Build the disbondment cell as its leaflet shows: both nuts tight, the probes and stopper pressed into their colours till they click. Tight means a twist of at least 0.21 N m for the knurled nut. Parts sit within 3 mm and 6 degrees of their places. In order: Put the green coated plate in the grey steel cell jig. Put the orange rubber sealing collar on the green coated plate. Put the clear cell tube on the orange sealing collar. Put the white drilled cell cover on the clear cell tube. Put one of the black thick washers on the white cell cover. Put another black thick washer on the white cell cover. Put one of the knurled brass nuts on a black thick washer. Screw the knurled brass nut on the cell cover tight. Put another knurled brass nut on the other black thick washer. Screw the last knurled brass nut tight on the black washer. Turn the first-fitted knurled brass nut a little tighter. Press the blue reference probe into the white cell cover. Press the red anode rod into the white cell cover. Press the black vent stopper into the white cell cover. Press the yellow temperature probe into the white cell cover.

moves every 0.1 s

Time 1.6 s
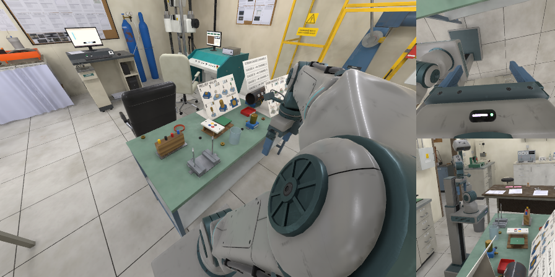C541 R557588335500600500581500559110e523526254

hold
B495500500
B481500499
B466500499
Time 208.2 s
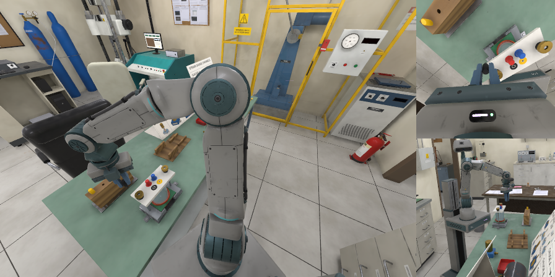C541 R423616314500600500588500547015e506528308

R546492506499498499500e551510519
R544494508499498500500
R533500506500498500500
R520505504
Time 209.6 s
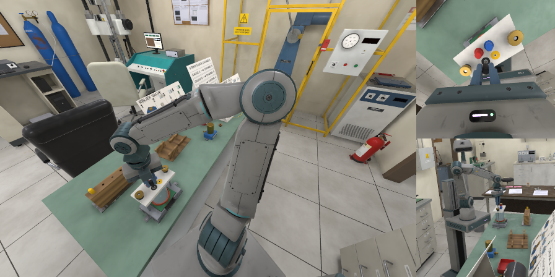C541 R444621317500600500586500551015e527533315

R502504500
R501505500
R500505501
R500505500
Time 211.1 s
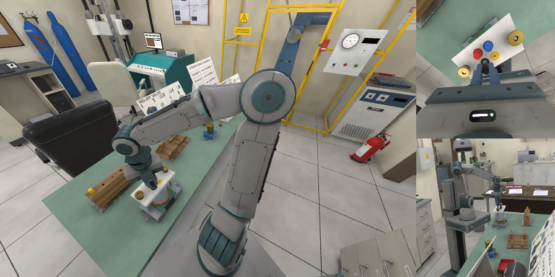C541 R445623317500600500586500551015e527533315

hold
R500499500
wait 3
R499502501
R498504502
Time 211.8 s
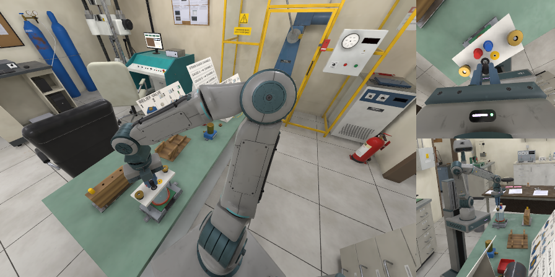C541 R444622317500600500586500551015e527533315

R499505501
R500505500
R500505500
R500503500
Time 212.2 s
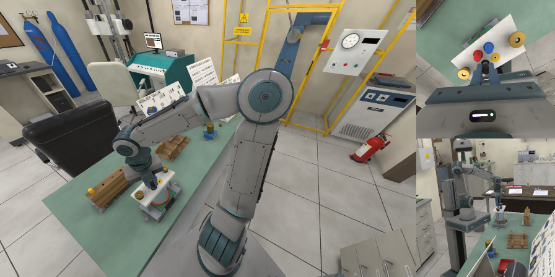C541 R444625318500600500586500551015e525532315

hold
hold
R500507500
R500514500
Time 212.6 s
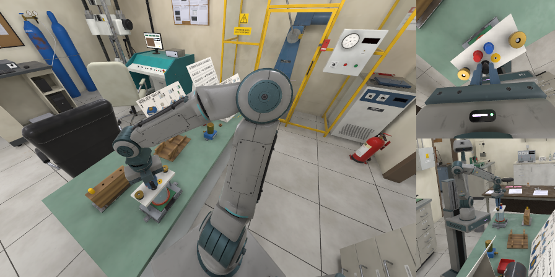C541 R444626318500600500586500551015e525532315

R500514500
R500511500
R500511500
R501511500499500499500
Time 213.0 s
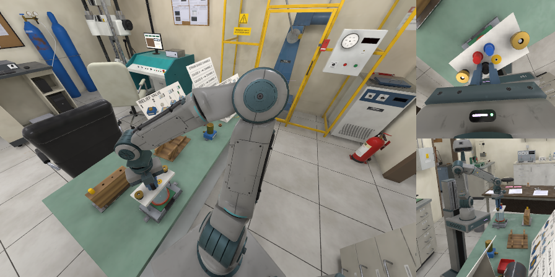C541 R443628318499600501586500551015e523532315

hold
hold
R500507500
R500503500
R500501500
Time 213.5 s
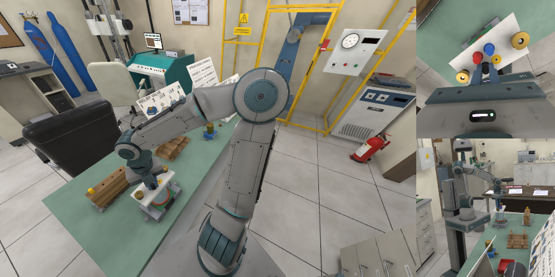C541 R444627318500600500586500551015e524532315

R500499500
hold
hold
R500499500499500499510
hold
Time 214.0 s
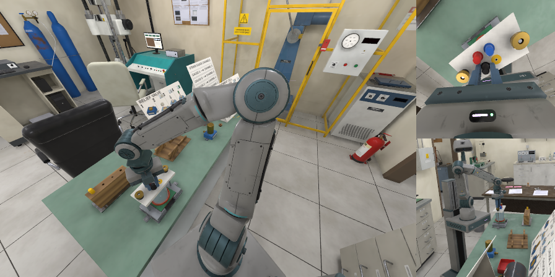C541 R444627318500600500586500551025e524532314

hold
R501499500500500500500
R501498500
R500488500
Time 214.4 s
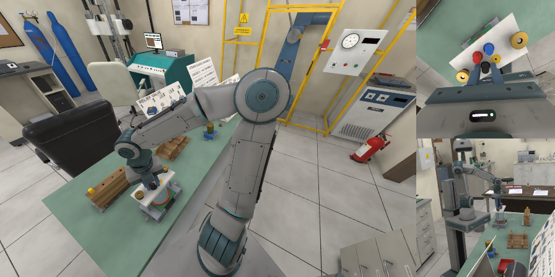C541 R444626318500600500586500551025e524532315

R499478500
R499479500500501500500
R496486500
R488490501500502500500
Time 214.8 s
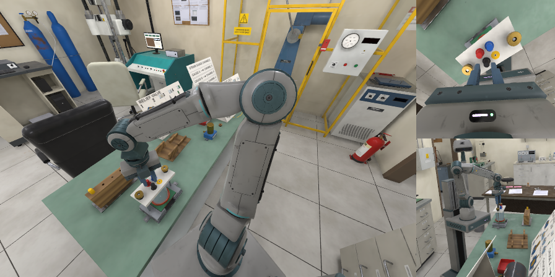C541 R443618318500600500587500550025e526532314

R479492501500502500500
R468495501500503500500
R458497501500504500503e453489482
R455499502500505500500e453493489
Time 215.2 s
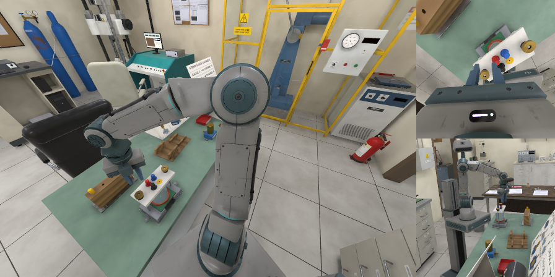C541 R428616318501600500589500546028e513529310

R458501501501504500500e460503507
R461504502500504501500
R457506503500504501500
R449507502500505500505
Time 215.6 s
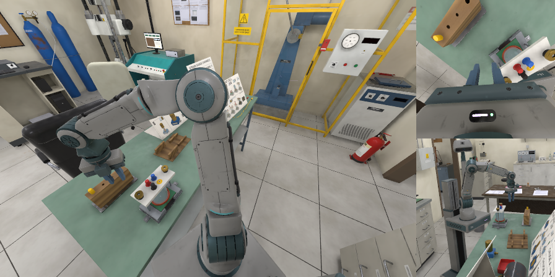C541 R410618319500600499592500540033e496532316

R445510501501506500500
R444512502501506501500e450527520
R446513501501505501500e451529517
R447516502500505501500
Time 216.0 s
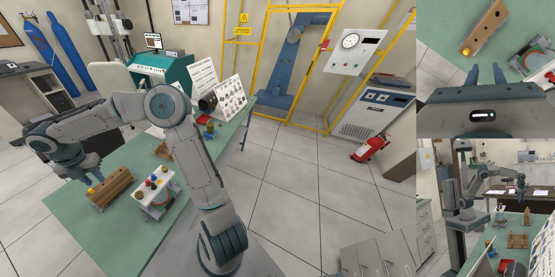C541 R386623319501600500595499532033e474543324

R455518502500505501500
R467518501501504501500
R482516501
R492515501500501501500
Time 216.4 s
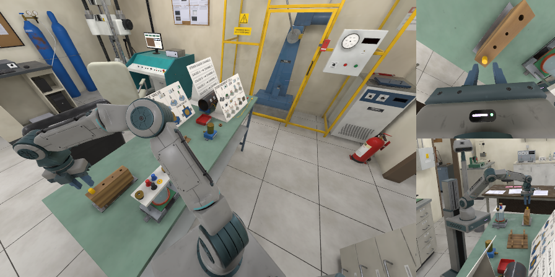C541 R374630320500600500596500528033e460553326

R498510501
R500504500500501500500
hold
R500500500
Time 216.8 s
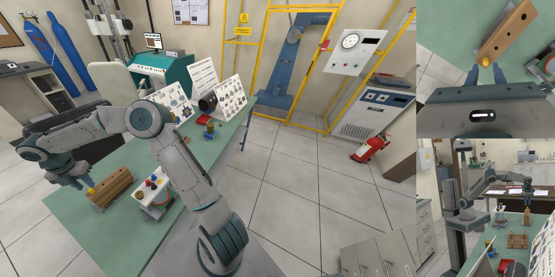C541 R374632320500600500596500527033e459554326

hold
hold
R500509500
R501518500
R501521500
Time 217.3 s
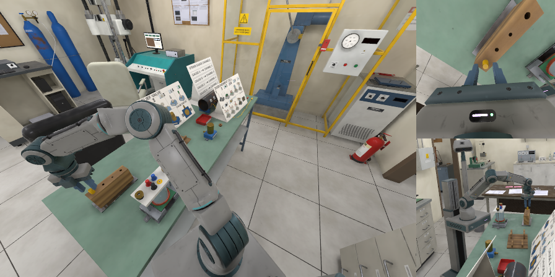C541 R374636320500600500596500527033e458555327

R500517499e497507506
R500512499
R500507500
R500503501
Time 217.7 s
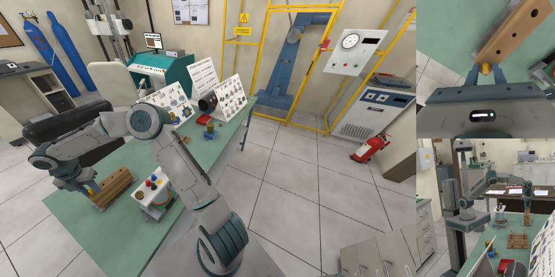C541 R374642320500600500596500527033e457557328

hold
hold
R501500500500500500468
hold
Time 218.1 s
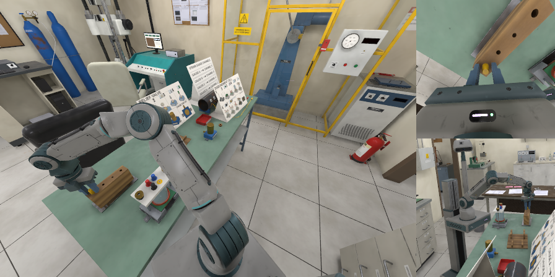C541 R374642320500600500596500527015e457557329

hold
hold
R500499500
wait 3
R500491500
R500482500
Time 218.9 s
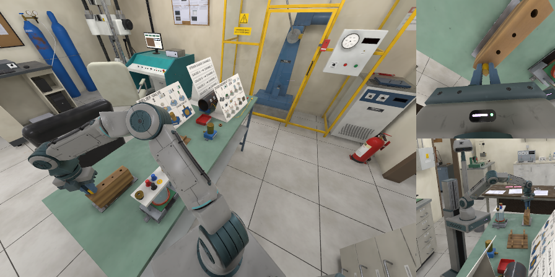C541 R374641320500600500596500527015e458557328

R500473500
R500468500
R500464500
R501463500e506492495
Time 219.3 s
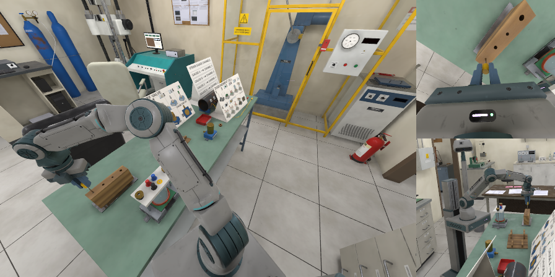C541 R374627320500600500596500527015e460552325

R503469501
R508476504
R519478508
R531478512
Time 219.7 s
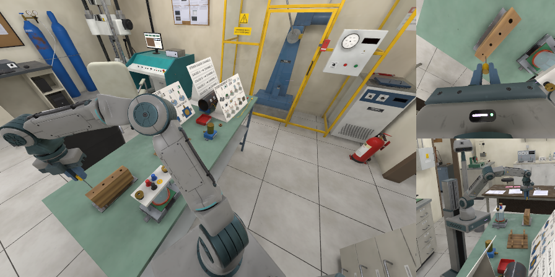C541 R378616321500600500596500527015e466548324

R542481517e541479499
R548485518e546478497
R552488516e548477491
R553488512e548477484
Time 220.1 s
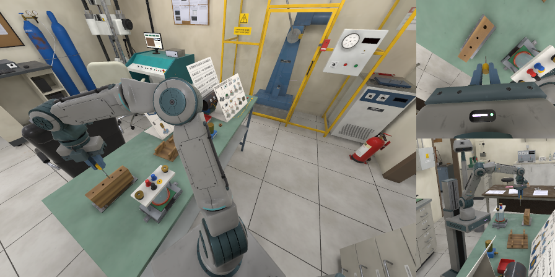C541 R397609328500600500596500527015e484538321

R554487508499500500500
R553487504
R548489500
R541490497e520480446
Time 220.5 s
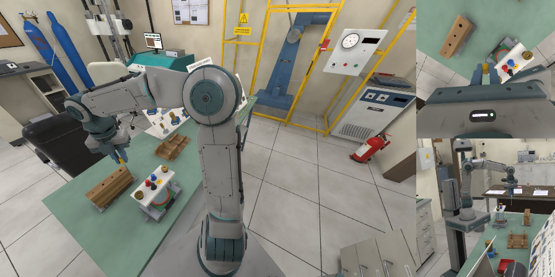C541 R419604330499600500596501527015e502528307

R536491495e503482425
R530493493e482488411
R524496493500500499500e472498419
R521495494
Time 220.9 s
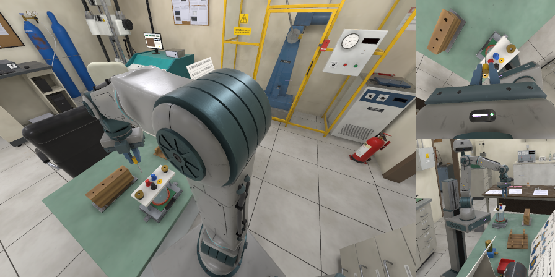C541 R432601328500600500596500527015e498523273

R523496496
R524496494
R527500492500500500500
R527504492
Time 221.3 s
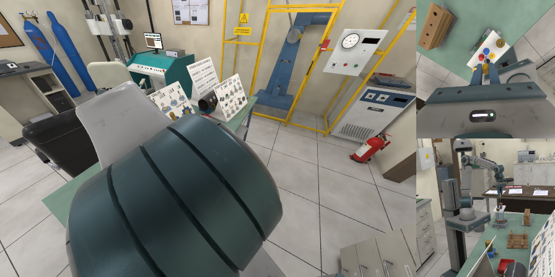C541 R440600326500600500596500527015e494525256

R520508495
R511511498
R504516499
R501516499
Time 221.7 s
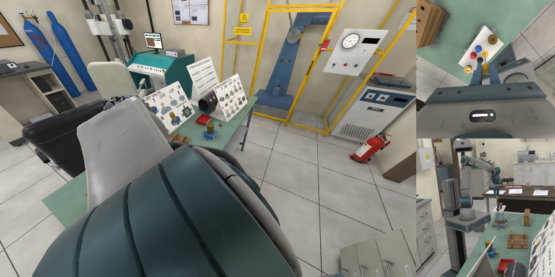C541 R448605324500600500596500527015e494526252

R500509500
hold
hold
R500500500
R500501500
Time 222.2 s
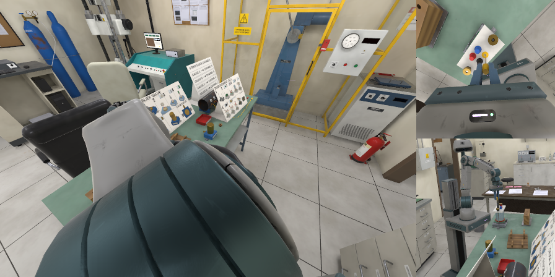C541 R448608324500600500596500527015e494526253

R499503501
R498504501
R499505501
R500505500
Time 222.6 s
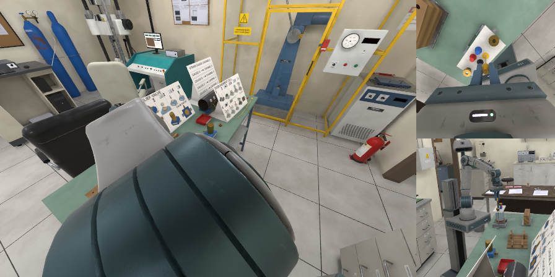C541 R447610324500600500596500527015e495526254

R500506500
R500506500
R500505500
hold
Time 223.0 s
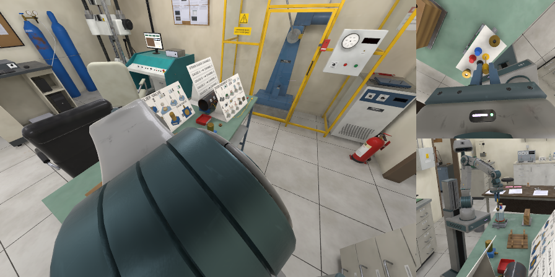C541 R447612324500600500596500527015e495526255

hold
R500510500
R500520500
R500524500
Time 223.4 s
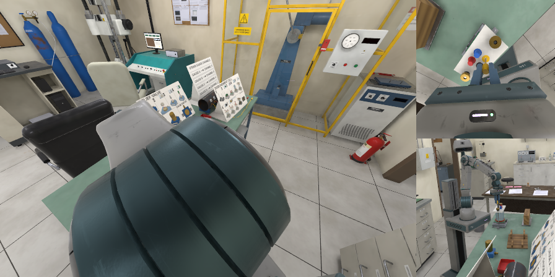C541 R447616324500600500596500527015e495525258

R500524500
R500525500
R500526500
R500522500
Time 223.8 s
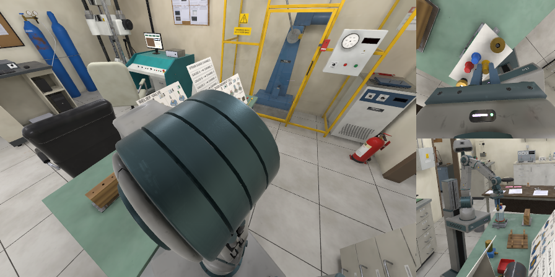C541 R447626324500600500596500527015e496524265

R500516500
R500512500
R500511500
R500512500
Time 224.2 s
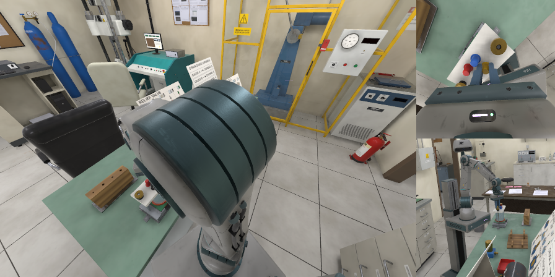C541 R447628325500600500596500527015e496523270

hold
hold
R500507500
R500503500
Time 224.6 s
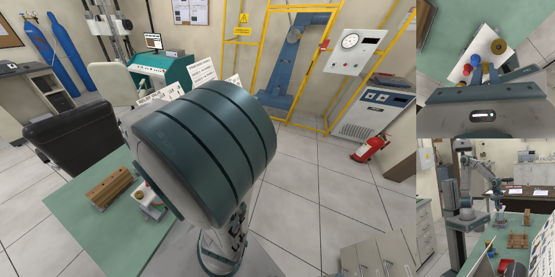C541 R447628324500600500596500527015e497523269

R500501500
R500499500
hold
R500499500
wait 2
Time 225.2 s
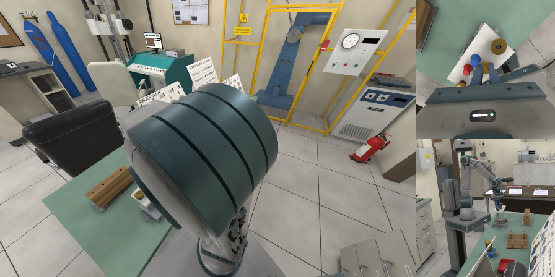C541 R447628324500600500596500527015e497523267

R500499500500500500510
hold
hold
hold
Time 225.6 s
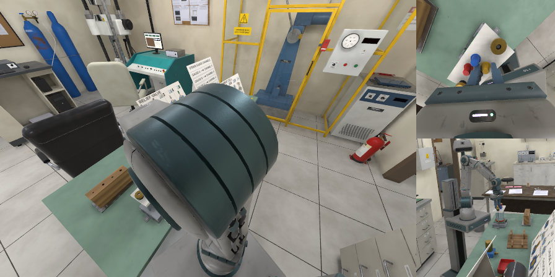C541 R447628324500600500596500527025e497524267

R500493500
R500481500
R500468499500500500540
R501457500e495506470
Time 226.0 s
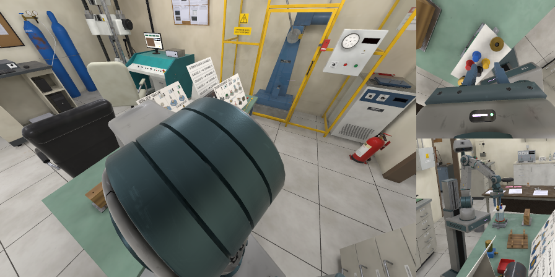C541 R447620324500600500596500527055e496524261

R501453500500500500540e496506474
R500455500500500500540e498504482
R500462500499500500516e499503489
R501470500
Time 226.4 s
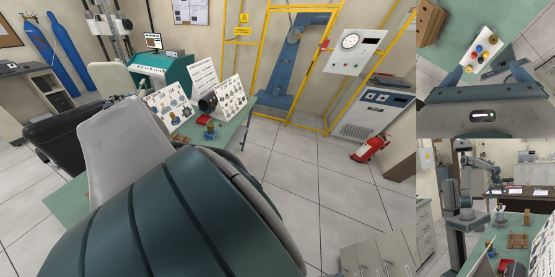C541 R447603324500600500596500527110e495527252

R501481501
R500492500
hold
R500500500
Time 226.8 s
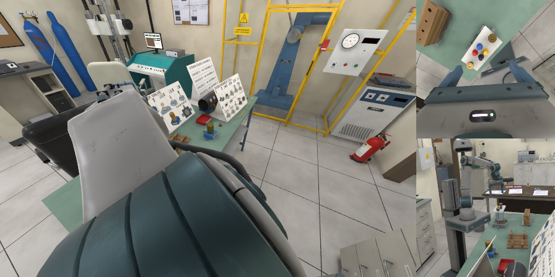C541 R447596324500600499596501527110e495527251

hold
hold
hold
hold
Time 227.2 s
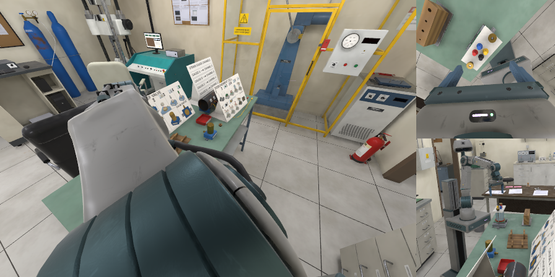C541 R447596324500600499596500527110e495527251

hold
hold
hold
hold
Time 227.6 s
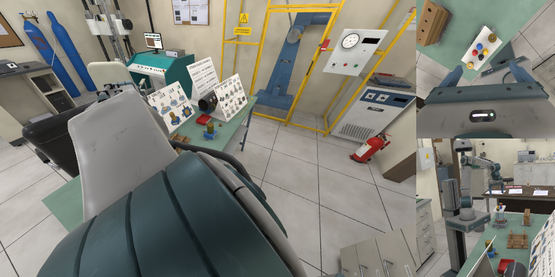C541 R447596324500600499596500527110e495527251

done
